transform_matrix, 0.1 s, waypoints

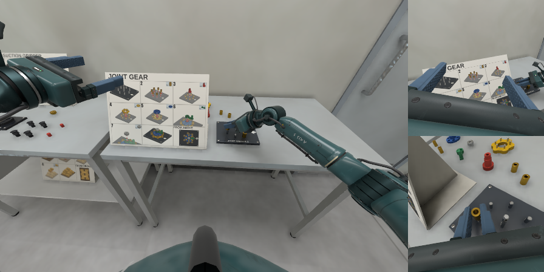R 654 -107 913, 56 58 -59, 72 -69 0, 17. L 482 256 1191, 92 -38 -7, -38 -88 -27, 110. Base. Camera 115 0 1296, 77 0 -64, 1 -100 0
right matrix: 0.402 0.723 0.562 0.654 0.426 -0.691 0.584 -0.107 0.810 0.005 -0.586 0.913; gripper: 0.017
left matrix: -0.041 -0.382 0.923 0.482 -0.278 -0.883 -0.378 0.256 0.960 -0.272 -0.070 1.191; gripper: 0.110
base: 0.000 0.000 0.000

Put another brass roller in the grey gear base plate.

right matrix: 0.406 0.719 0.564 0.652 0.425 -0.695 0.580 -0.107 0.809 0.004 -0.588 0.902; gripper: 0.000
left matrix: -0.041 -0.382 0.923 0.482 -0.278 -0.883 -0.377 0.256 0.960 -0.273 -0.070 1.191
